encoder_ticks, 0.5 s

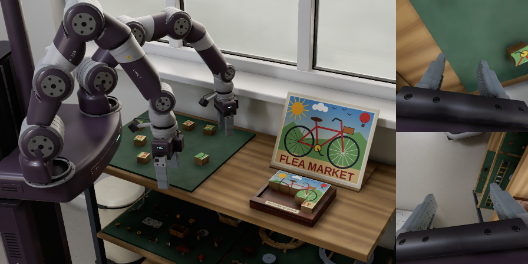R joints -22 20 1 131 0 28 22, 342 -74 251, 0 0 -100, 0 100 0, 94. L joints 43 47 31 69 1 33 -11, 396 495 85, 0 -1 -100, -53 85 -1, 56. Torso joints 749. Base. Camera 739 -1333 1085, -21 85 -48, 98 21 -6
1797,2278,2057,3535,2049,2370,2298,94,2533,2582,2406,2833,2060,2421,1918,56,749,0,0,2048

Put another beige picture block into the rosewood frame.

1799,2279,2057,3535,2048,2369,2297,94,2694,2643,2378,2775,2042,2448,2231,56,749,0,0,2048
